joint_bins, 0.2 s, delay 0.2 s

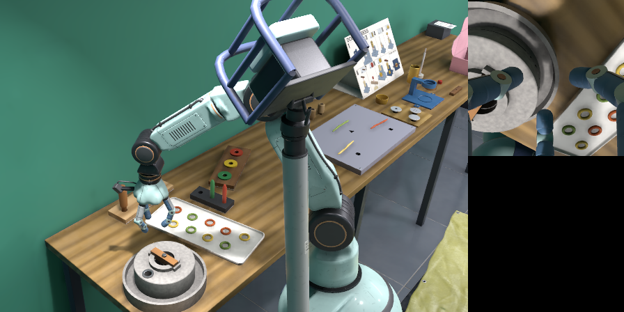R joints -32 18 103 -5 52 112, 394 246 142, 0 0 -100, 22 -97 0, 49, tips 0 -33 146, 28 17 147, -29 15 147. Torso joints 261. Base. Camera -550 981 1140, 55 -63 -54, -73 -68 4

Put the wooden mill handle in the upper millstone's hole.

141 144 98 133 140 102 92 128 128 128 128 128 128 128 128 128 128 128 128 128
